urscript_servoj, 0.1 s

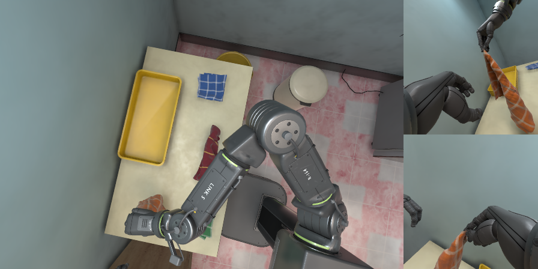R joints 127 37 -118 119 49 -46 107, 543 -28 351, 29 37 -88, 94 8 34, 0, tips 13 43 101, 19 47 107, 3 37 105, -11 38 102, -23 40 92. L joints 128 53 -146 109 35 16 80, 536 136 268, 13 -53 -84, -65 59 -48, 34, tips 13 -16 104, 17 -62 105, 3 -63 105, -11 -63 102, -23 -64 92. Torso joints 717. Base. Camera 418 -282 995, 2 -7 -100, -96 -27 0
servoj([2.2201, 0.6386, -2.0666, 2.0843, 0.8612, -0.7976, 1.8647]) # right
rq_move(255) # right
set_thumb([0.013, 0.043, 0.101]) # right
set_index([0.019, 0.047, 0.107]) # right
set_middle([0.003, 0.037, 0.105]) # right
set_ring([-0.011, 0.038, 0.102]) # right
set_little([-0.023, 0.040, 0.092]) # right
servoj([2.2312, 0.9189, -2.5428, 1.8995, 0.6093, 0.2749, 1.3944]) # left
rq_move(146) # left
set_thumb([0.013, -0.016, 0.104]) # left
set_index([0.017, -0.062, 0.105]) # left
set_middle([0.003, -0.063, 0.105]) # left
set_ring([-0.011, -0.063, 0.102]) # left
set_little([-0.023, -0.064, 0.092]) # left
set_torso([0.717])
set_base([0.000, 0.000, 0.0000])

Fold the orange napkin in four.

servoj([2.2214, 0.6381, -2.0665, 2.0839, 0.8629, -0.7977, 1.8635]) # right
set_thumb([0.016, 0.063, 0.090]) # right
set_index([0.016, 0.026, 0.097]) # right
set_middle([0.004, 0.031, 0.101]) # right
set_ring([-0.011, 0.039, 0.102]) # right
set_little([-0.023, 0.041, 0.092]) # right
servoj([2.2140, 0.9174, -2.5695, 1.8852, 0.5896, 0.2807, 1.5891]) # left
set_thumb([0.013, -0.015, 0.104]) # left
set_index([0.018, -0.063, 0.105]) # left
set_middle([0.004, -0.063, 0.105]) # left
set_base([0.000, 0.000, -0.0001])
